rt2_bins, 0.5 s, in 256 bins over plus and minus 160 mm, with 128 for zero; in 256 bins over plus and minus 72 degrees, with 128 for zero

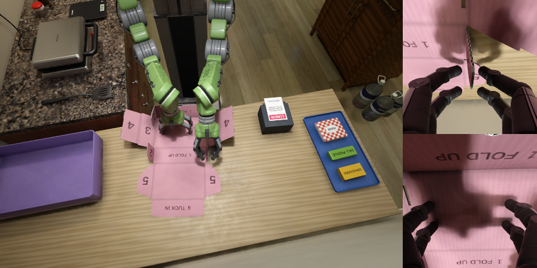R 532 -27 17, 1 0 -100, 3 100 0, 104, tips 18 -60 147, 18 60 146, -18 59 146, -18 -61 147. L 678 108 63, 56 -2 -83, 3 100 0, 23, tips 18 20 147, 18 -20 147, -18 -20 147, -18 20 147. Base. Camera 987 109 897, -43 -3 -90, 3 100 -4

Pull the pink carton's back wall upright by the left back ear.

0 128 128 128 128 128 128 44 128 128 128 128 128 128 128 129 128 128 128 128 131 127 128 128 128 129 228 128 124 128 128 132 128 128 132 128 128 124 128 128 128 128
